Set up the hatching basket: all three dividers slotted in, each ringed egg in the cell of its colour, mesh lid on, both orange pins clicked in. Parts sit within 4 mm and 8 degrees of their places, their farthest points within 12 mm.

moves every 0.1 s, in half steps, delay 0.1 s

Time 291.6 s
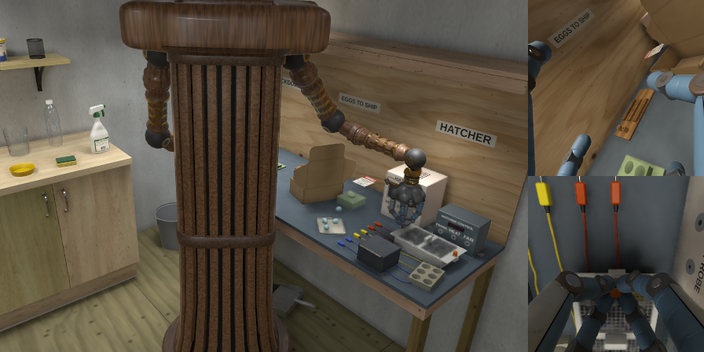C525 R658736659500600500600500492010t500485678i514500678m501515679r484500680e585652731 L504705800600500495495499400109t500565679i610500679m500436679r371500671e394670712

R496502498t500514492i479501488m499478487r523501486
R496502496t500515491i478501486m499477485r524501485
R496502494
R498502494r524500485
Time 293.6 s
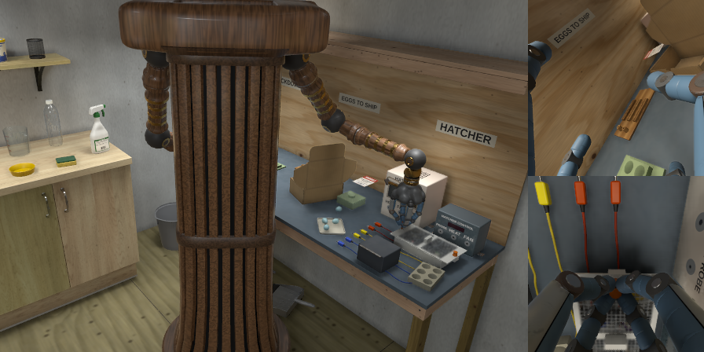C525 R658736659500600500600500492009t500486678i513500678m501515679r485500679e586652731 L504705799600500495495499400109t500565679i610500679m500436679r371500671e394671712

R498496498
R498496496
Rt500513493i482500489m497480488r521501487
Rt500510495i485500492m497483491r518501490
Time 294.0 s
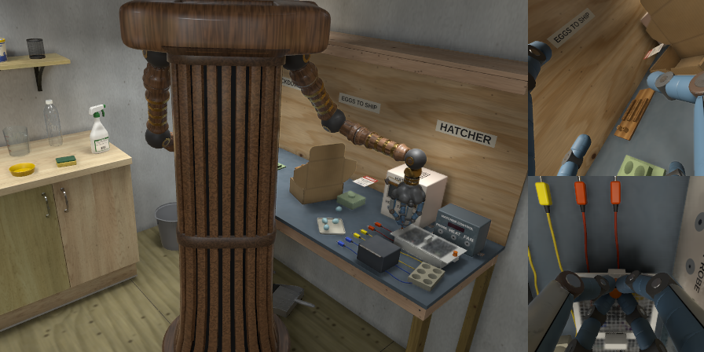C525 R658736659500600500600500492009t500486678i513500678m501515679r485500679e586652731 L504705800600500495495499400109t500565679i610500679m500436679r371500671e394671712

Rt500511494
hold
hold
R500498498
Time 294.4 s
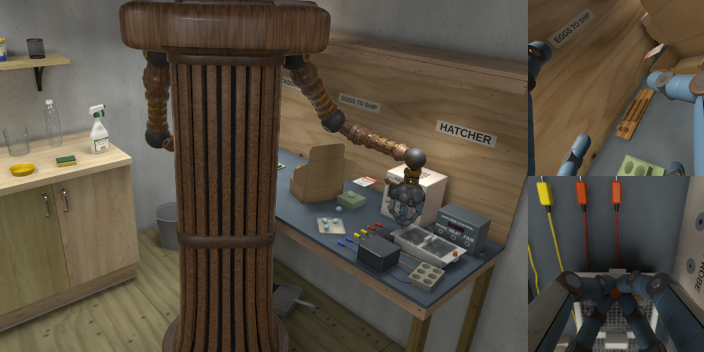C525 R658735658500600500600500492010t500485679i514500679m500515680r484500680e586652731 L504705799600500495495499400109t500565679i610500679m500436679r371500671e394671712

R502498498
R504498498
hold
R498500498
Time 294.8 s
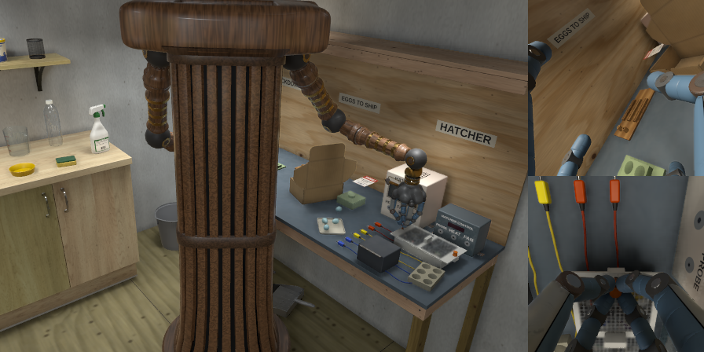C525 R659735658500600500600500492010t500485679i514500679m500515680r484500680e586651731 L504705800600500495495499400109t500565679i610500679m500436679r371500671e394671712

R498502498
R498504498
R498504498
R498506498
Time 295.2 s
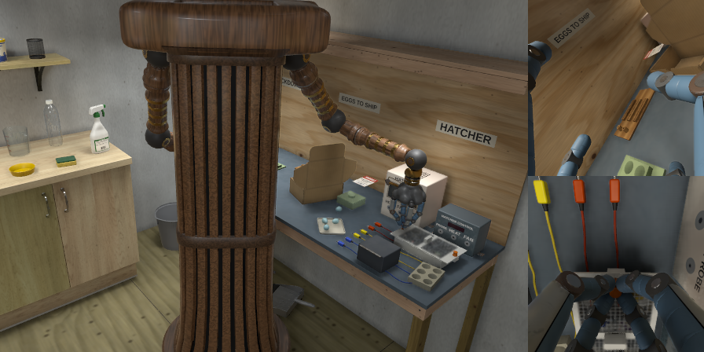C525 R659736658500600500600500492010t500485679i514500679m500515680r484500680e586652731 L504705800600500495495499400109t500565679i610500679m500436679r371500671e394671712

R498506498
R498508498t500512493i484501490m498482489r520500488
R498512498t500513492i482501489m498480488r522500487
Rt500515491i480501487m498478486r524500485
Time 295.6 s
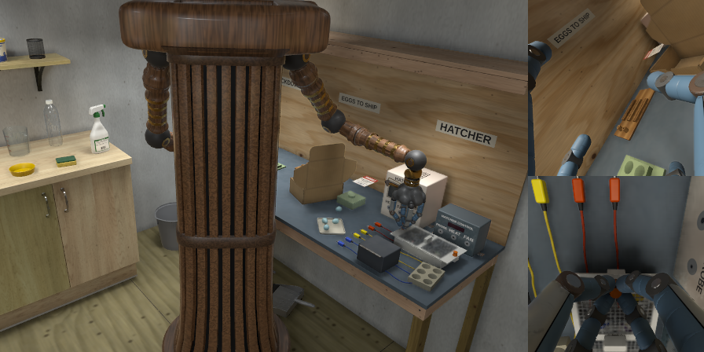C525 R659737658500600500600500492010t500485678i514500678m500515679r484500680e586652730 L504705799600500495495499400109t500565679i610500679m500436679r371500671e394671712

R498496498i479500487m498477486r525500485
hold
R498494500
hold
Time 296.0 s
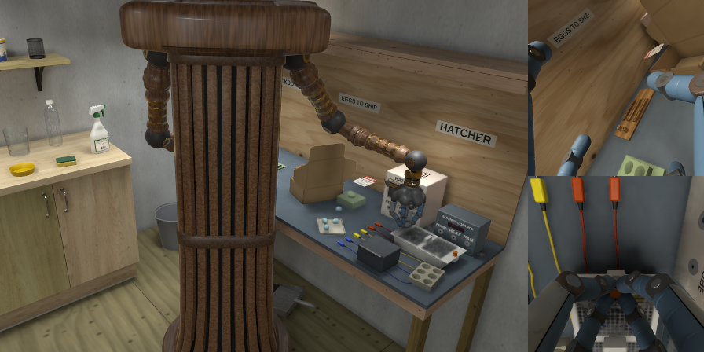C525 R659738658500600500600500492009t500486678i514500678m500515679r484499680e586652730 L504705800600500495495499400109t500565679i610500679m500436679r371500671e394671712

hold
hold
hold
hold
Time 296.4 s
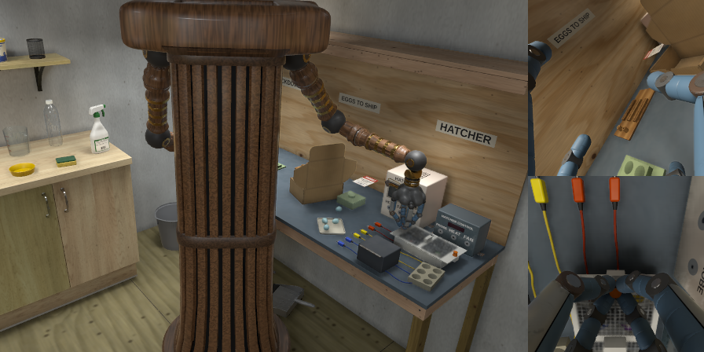C525 R659738658500600500600500492010t500486678i514500678m500515679r484499680e585652730 L504705799600500495495499400109t500565679i610500679m500436679r371500671e394671712

hold
hold
hold
hold
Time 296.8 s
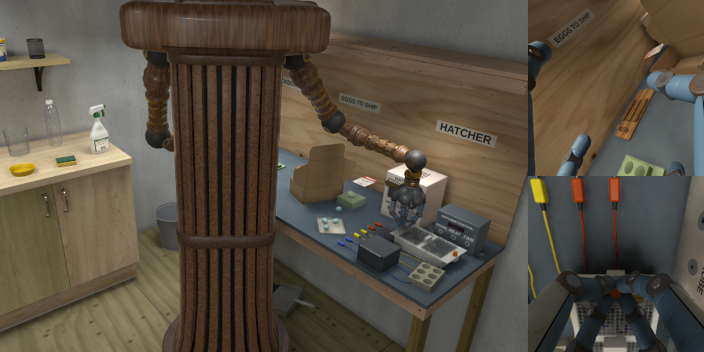C525 R659738658500600500600500492010t500486678i514500678m500515679r484499680e586652730 L504705799600500495495499400109t500565679i610500679m500436679r371500671e394671712

hold
hold
hold
R498498498
R498502498
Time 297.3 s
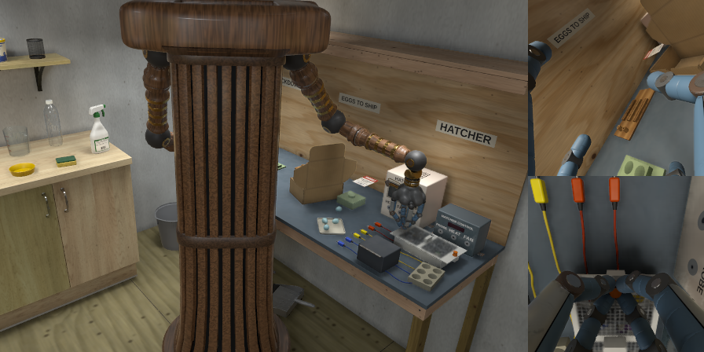C525 R659738658500600500600500492010t500486678i514500678m500515679r484499680e586652730 L504705799600500495495499400109t500565679i610500679m500436679r371500671e394671712

R498506498
R498508498
R498512498t500514492i481500488m497480488r523501486
R498514498t500515491i479500487m497478486r525501485
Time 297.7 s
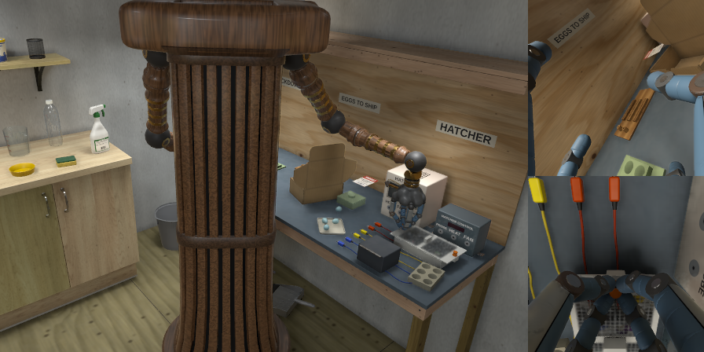C525 R659739658500600500600500492009t500486678i513500678m500515679r484499680e585653730 L504705799600500495495499400109t500565679i610500679m500436679r371500671e394671712

R498518496
R500520496
R500522498m500477486
hold
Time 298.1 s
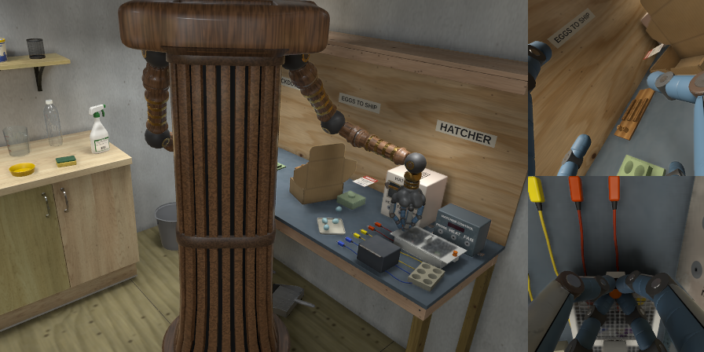C525 R659740658500600500600500492009t500486678i513500678m500514679r485499679e586653729 L504705800600500495495499400109t500565679i610500679m500436679r371500671e394670712

hold
R498508496
R498500496
hold
hold
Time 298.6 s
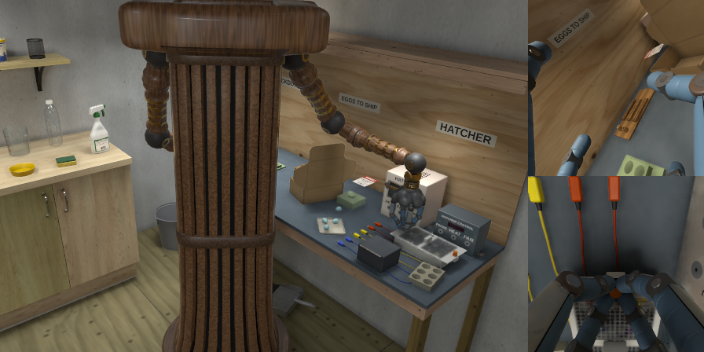C525 R659740658500600500600500492009t500486678i514500678m501514679r485499679e585653729 L504705800600500495495499400109t500565679i610500679m500436679r371500671e394671712

R498500496
hold
Rt500511494i484500490m499482490r519500489
Rt500504498i494500497m500494497r507500497
Rt500499500i501500500m500501500r499500500
Rt500499500i501500500m500501500r499500500
Rt500499499i501500499m500502499r498500499
Rt500498499i502500499m500502499r498500499
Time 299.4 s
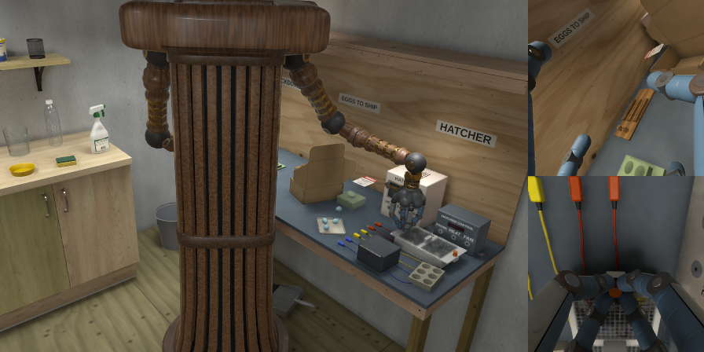C525 R659740658500600500600500492013t500483679i516500679m501516679r483499680e585653729 L504705800600500495495499400109t500565679i610500679m500436679r371500671e394671712

Rt500494500i506500500m500506500r493500500
Rt500488500i513500500m499511500r489501500
Rt500488501i513500501m499513501r488501500
Rr490501500
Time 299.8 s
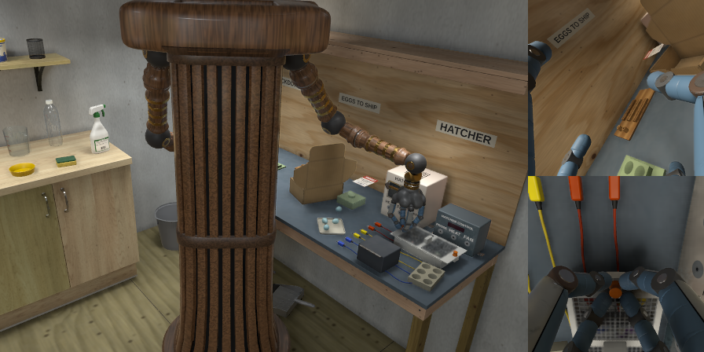C525 R659740658500600500600500492025t500477678i521500678m501522679r477499679e585653729 L504705799600500495495499400109t500565679i610500679m500436679r371500671e394671712

Rt500497500m500505500r495500500
Rr499500500
hold
hold
R498474498
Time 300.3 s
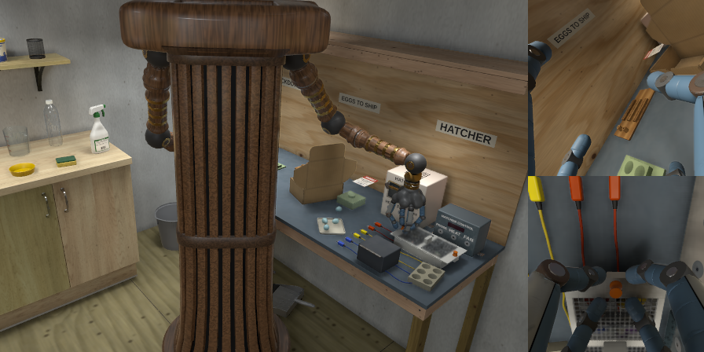C525 R659740658500600500600500492042t500469679i531500679m500531679r469500679e585653729 L504705800600500495495499400109t500565679i610500679m500436679r371500671e394671712

R496448498e505484518
R484432499e501482524
R470428498e493486526
R456428494e483490527
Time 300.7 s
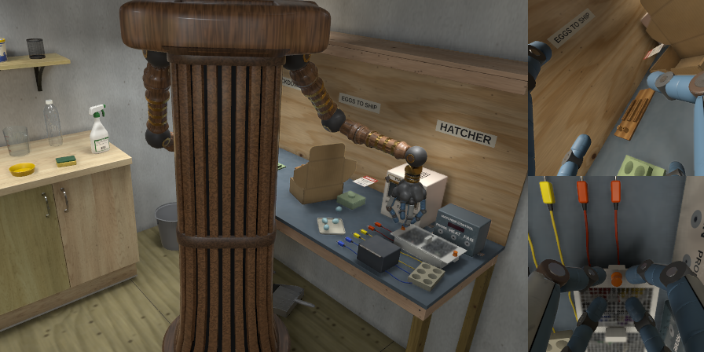C525 R658731658500600500600500492042t500469679i531500679m500531679r469500679e586651732 L504705799600500495495499400109t500565679i610500679m500436679r371500671e394670712

R444428495e479492527
R440434495e477494525
R440444495e477496521
R450468497e479500515
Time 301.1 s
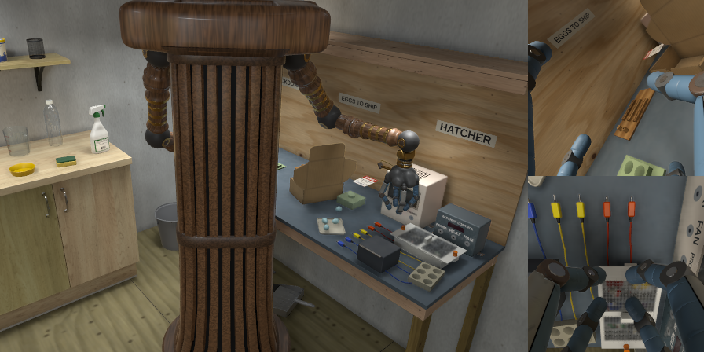C525 R647716658501600500600499492042t500469679i531500679m500531679r469500679e581649738 L504705800600500495495499400109t500565679i610500679m500436679r371500671e394670712

R464494496
R480504495
hold
hold
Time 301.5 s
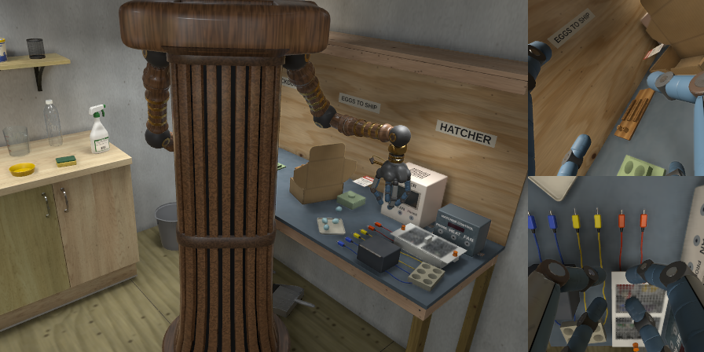C525 R639712657500600500600500492042t500469679i531500679m500531679r469500679e577650740 L504705800600500495495499400109t500565679i610500679m500436679r371500671e394671712

hold
hold
hold
R498498498
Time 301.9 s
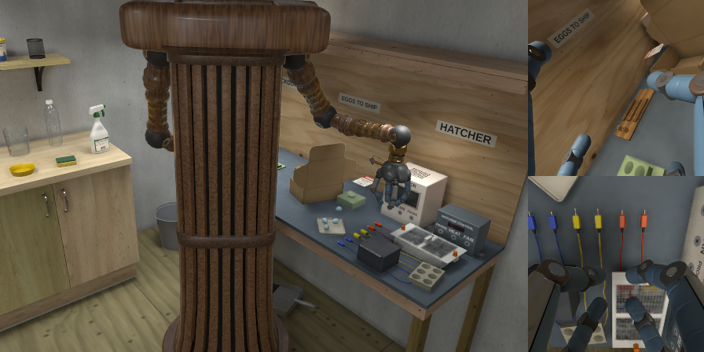C525 R639712657500600500600500492042t500469679i531500679m500531679r469500679e578650740 L504705799600500495495499400109t500565679i610500679m500436679r371500671e394670712

hold
hold
hold
hold
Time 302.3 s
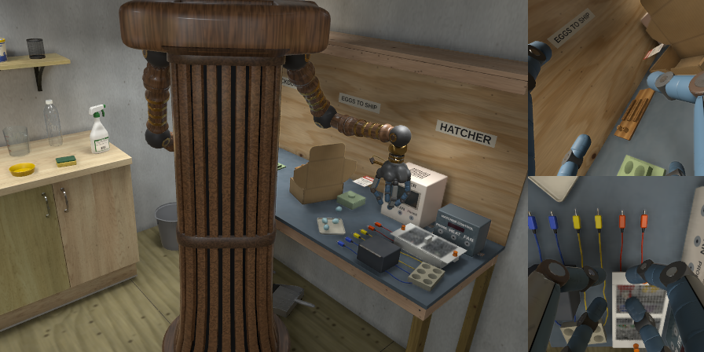C525 R639712657500600500600500492042t500469679i531500679m500531679r469500679e578650740 L504705800600500495495499400109t500565679i610500679m500436679r371500671e394670712

hold
hold
hold
hold
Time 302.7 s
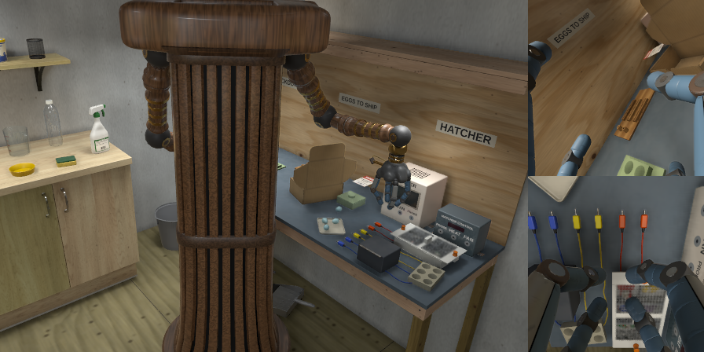C525 R639712657500600500600500492042t500469679i531500679m500531679r469500679e578650740 L504705800600500495495499400109t500565679i610500679m500436679r371500671e394670712

done
